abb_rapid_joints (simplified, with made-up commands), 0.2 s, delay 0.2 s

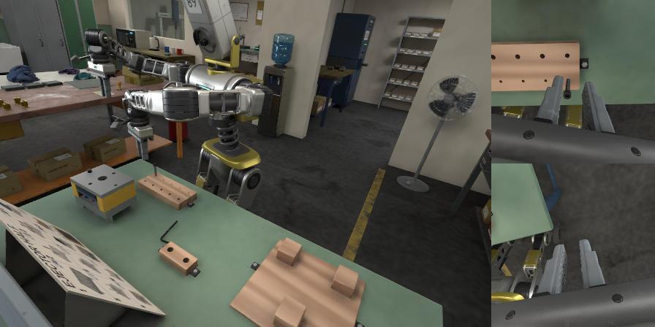R joints 88 72 -61 112 -80 115 29, 365 -340 291, 0 0 -100, 23 -97 0, 17. L joints 96 7 -101 101 94 -78 93, 352 -44 134, 0 0 -100, 1 -100 0, 24. Torso joints 467. Base. Camera 667 821 590, -62 -63 -47, -74 66 9
T_ROB_R: MoveAbsJ [87.6,72.0,-61.1,112.1,-79.9,114.8,28.9], v10, fine, tool0;
T_ROB_R: g_MoveTo 17.4;
T_ROB_L: MoveAbsJ [96.3,6.9,-101.5,100.8,94.3,-78.4,93.2], v10, fine, tool0;
T_ROB_L: g_MoveTo 24.4;
Set_torso [467.0];
Set_base [0.0,0.0,0.0];

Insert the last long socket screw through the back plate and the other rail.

T_ROB_L: MoveAbsJ [96.8,6.7,-102.4,103.7,93.9,-77.3,114.1], v60, fine, tool0;
